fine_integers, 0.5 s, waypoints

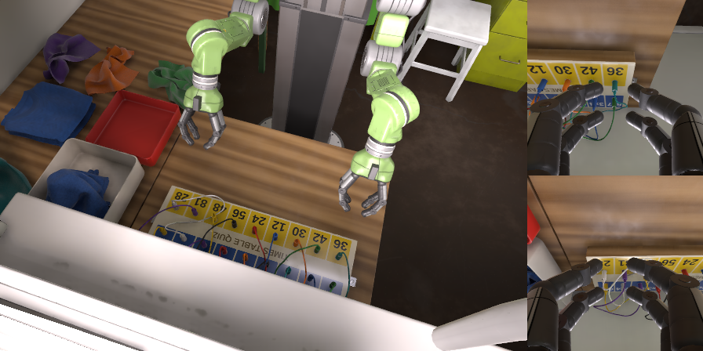R 447 -200 167, 48 1 -88, -2 100 0, 26, tips 18 -21 146, 18 21 147, -18 21 146, -18 -21 146. L 506 228 162, 50 0 -87, 1 100 0, 26, tips 18 21 147, 18 -21 146, -18 -21 147, -18 21 146. Base. Camera 911 99 942, -46 -13 -88, -30 95 2
44716,-20009,16677,-235,26461,121,2574,1835,-2082,14631,1842,2092,14674,-1842,2064,14633,-1842,-2134,14633,50557,22769,16208,80,26183,-42,2577,1835,2076,14655,1842,-2101,14649,-1842,-2098,14661,-1842,2105,14650,0,0,0

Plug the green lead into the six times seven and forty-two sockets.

42566,-23193,16477,-170,26512,4,2629,1834,-2088,14670,1842,2056,14652,-1842,2109,14665,-1842,-2133,14638,42778,22859,17008,21,26538,-53,2577,1834,2089,14644,1842,-2062,14641,-1842,-2067,14657,-1842,2068,14647,-16,4,-2
